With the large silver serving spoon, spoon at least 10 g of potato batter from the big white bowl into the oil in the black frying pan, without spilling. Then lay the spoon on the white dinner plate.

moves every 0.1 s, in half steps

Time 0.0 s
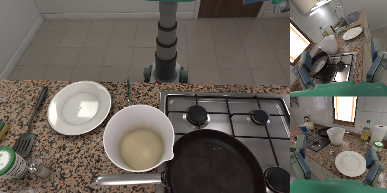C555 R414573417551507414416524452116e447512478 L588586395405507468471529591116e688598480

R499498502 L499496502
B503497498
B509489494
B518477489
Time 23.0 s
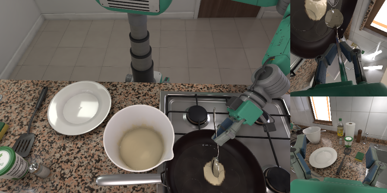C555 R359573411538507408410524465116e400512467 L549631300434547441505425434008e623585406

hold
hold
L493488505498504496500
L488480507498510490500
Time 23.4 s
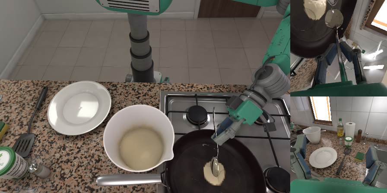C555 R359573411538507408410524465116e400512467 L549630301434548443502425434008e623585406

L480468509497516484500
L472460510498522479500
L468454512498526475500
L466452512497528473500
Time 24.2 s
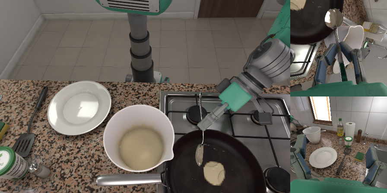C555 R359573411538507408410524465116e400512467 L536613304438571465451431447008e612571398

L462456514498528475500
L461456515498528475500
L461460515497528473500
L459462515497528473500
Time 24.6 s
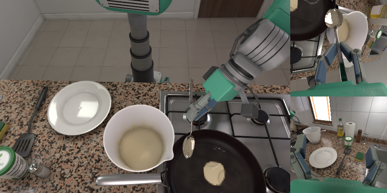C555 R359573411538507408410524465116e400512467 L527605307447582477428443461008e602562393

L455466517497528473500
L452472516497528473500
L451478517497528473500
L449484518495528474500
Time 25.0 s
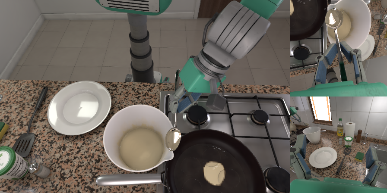C555 R359573411538507408410524465116e400512467 L518600310459590484413457477008e589555389

L449492518495528474500
L449500518498528475500
L451508517498528475500
L451516517495528474500
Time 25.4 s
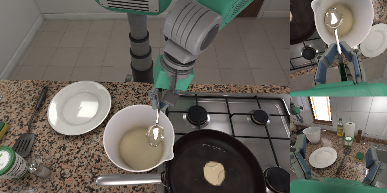C555 R359573411538507408410525465116e400512467 L506601313477597490403477500008e574552385

L452520516495528474500
L457524516498528475500
L463536511501524476500
L470550506502520480500
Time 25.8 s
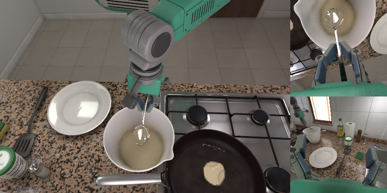C555 R359573411538507408410525465116e400512467 L497609315494600492402496520008e560552382

L480568500509514485500
L489586494514508492500
L495592487515502496500
L498588486514500496500
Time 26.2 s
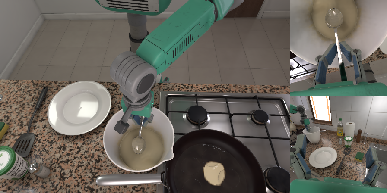C555 R358573411538507408410525465116e400512467 L494628313501600503403500524008e550562377

L498574486510500498500
L499560487506500498500
L499540492504500498500
L500524496
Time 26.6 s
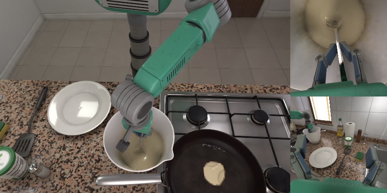C555 R358573411538507408410525465116e400512467 L493640310502600508403500525008e543573374

L502508499
L503500503
hold
hold
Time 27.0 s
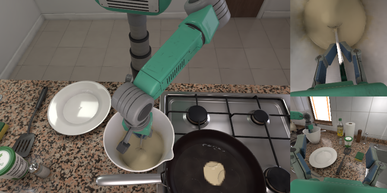C555 R358573411538507408410525465116e400512467 L493641310502600508403500525009e543574373

hold
hold
L503496503
L505498502
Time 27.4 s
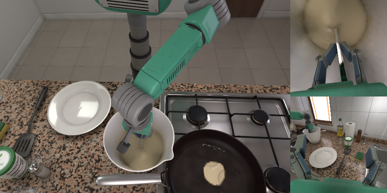C555 R358573411538507408410525465116e400512467 L493641310502600508403500525009e543574373

hold
hold
hold
hold
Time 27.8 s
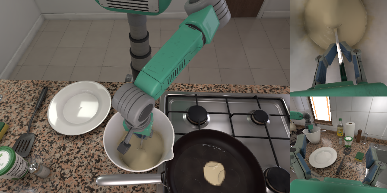C555 R358573411538507408410525465116e400512467 L494641310502600508403500525008e543574373

hold
hold
L503496503
hold
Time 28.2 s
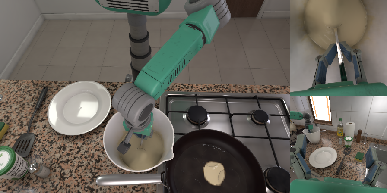C555 R358573411538507408410525465116e400512467 L494641310502600508403500525008e543574373

hold
hold
hold
L501490502494500502500
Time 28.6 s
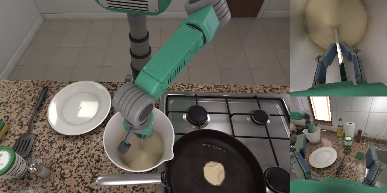C555 R358573411538507408410525465116e400512467 L494641310502600508403500525008e543574373

L503484501488500503500
L503474501478500505500
L503466501471500508500
L503460503467500510500
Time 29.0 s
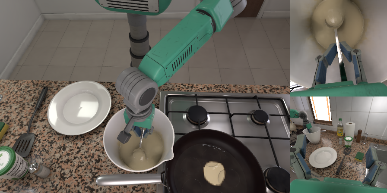C555 R358573411538507408410525465116e400512467 L494636309498599490403500525008e551566375

L503460503465500509500
L502462504463500509500
L502464506463500511500
L502466506465500510500
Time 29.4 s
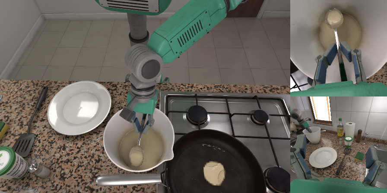C555 R358573411538507408410525465116e400512467 L494629309491594466403500524008e562555380

L502468504465500509500
L501472502463500509500
L503470501463500509500
L504460500465500509500
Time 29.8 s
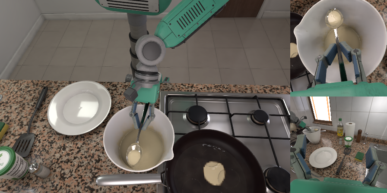C555 R359573411538507408410525465116e400512467 L494623309485580441403500525008e567546386

L510450502466500508500
L531448502475500507500e530476524
L555454501483500505500
L581472500490500502500
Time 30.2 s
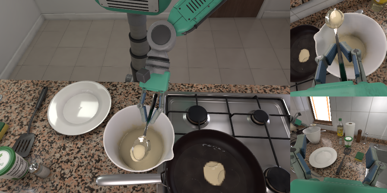C555 R358573411538507408410525465116e400512467 L502613309481565427403500525008e574541392

L600494499
L606510494501498502500
L603520493502496504500
L597530493505492507500
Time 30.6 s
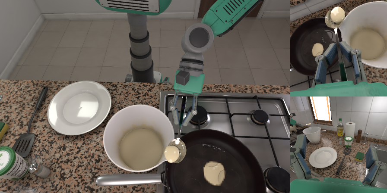C555 R359573411538507408410525465116e400512467 L525616308481565427403498523008e592545397

L589536495510488513500
L583542495512482519500
L576548496514478522500
L567548495517476523500
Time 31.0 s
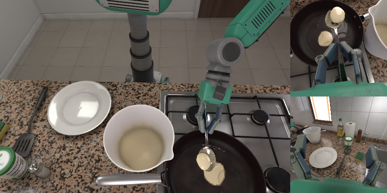C555 R359573411538507408410524465116e400512467 L543627306481570431402481508008e605553401

L555544496517478525500
L534530498516484528500
L517518499515488530500
L506504499515488530500
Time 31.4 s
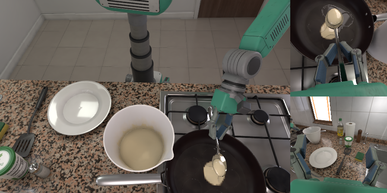C555 R359573411538507408410524465116e400512467 L550634305473573438408460493008e611560402

L500498500518490532500
L497496499518490532500
L499496498516490532500
L500498500516490532500
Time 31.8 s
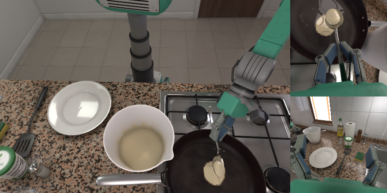C555 R359573411538507408410524465116e400512467 L550634304460573445422441479008e614566402

L500496500516490532500
L497494499513488531500
L497492499513486531500
L497492499513484531500
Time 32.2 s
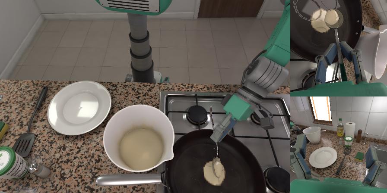C555 R359573411538507408410524465116e400512467 L550634303449569449437429467008e618574403

L497490499513482529500
L497490499513480529500
L499490498513480529500
L499490498513482529500
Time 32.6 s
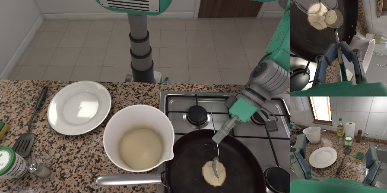C555 R359573411538507408410524465116e400512467 L550633302441561447463421450008e620578404

L499490498513482529500
L499490498513480529500
L497490499513480529500
L497490499512482528500
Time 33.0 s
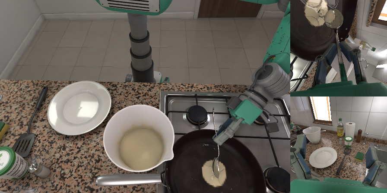C555 R359573411538507408410524465116e400512467 L550632301436553444489422438008e621581405

L498490501511484526500
L498490501506488519500
L499494503503492512500
L499494503502496506500
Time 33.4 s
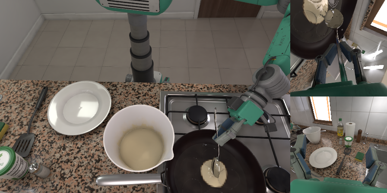C555 R359573411538507408410524465116e400512467 L550631300434547441504424435008e623584406

L499494503501498502500
hold
hold
hold
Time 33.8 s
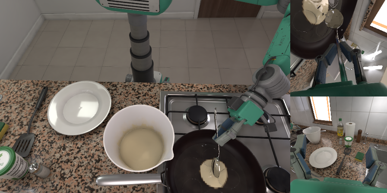C555 R359573411538507408410524465116e400512467 L550631300434547441505425434008e623584406

hold
L495494504
L493494505
hold
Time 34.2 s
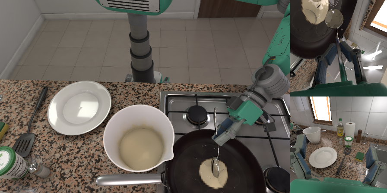C555 R359573411538507408410524465116e400512467 L549631300434547441505425434008e623583406

hold
hold
hold
hold
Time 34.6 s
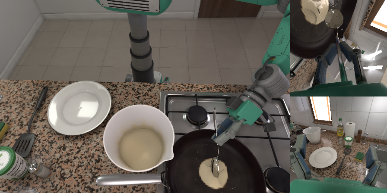C555 R359573411538507408410524465116e400512467 L549631300434547441505425434008e623583406

hold
hold
hold
L494486507498502496500
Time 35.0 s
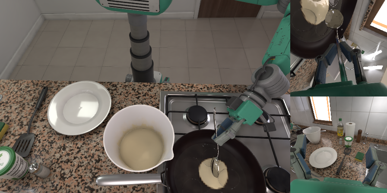C555 R359573411538507408410524465116e400512467 L549631300434547441505425434008e622583406

L488478512495506493500
L476464519491510489500
L465452526487514486500
L455442532485518480500
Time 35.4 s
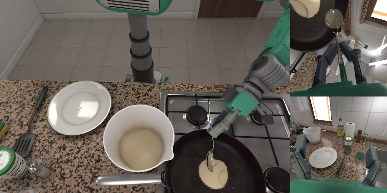C555 R359573411538507408410524465116e400512467 L544623304434549443492420440008e622579407

L449438539483520477500
L444438541481522476500
L439442541481522476500
L436448543481522476500
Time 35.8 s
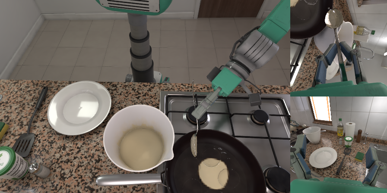C555 R359573411538507408410524465116e400512467 L531611312435553447468416455008e619568407

L432454544481522476500
L429460543481522476500
L427466544481522476500e451432493
L424474546481522476500e442428492
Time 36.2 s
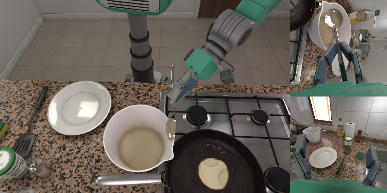C555 R359573411538507408410524465116e400512467 L518604320436558449449419472008e611554407

L421482545481520476500e438434492
L420490543481520476500e429436491
L422498542482522477500e419434493
L420504543482522477500e407432496
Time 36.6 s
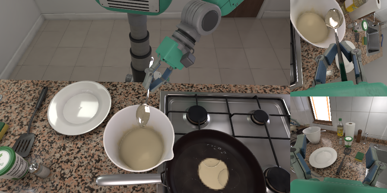C555 R359573411538507408410524465116e400512467 L499603330439562451430428495008e596538406

L422510542481522476500e390428503
L423516539481520476500e378432509
L427522538482520477500e394458502
L428530540483522477500e431498477
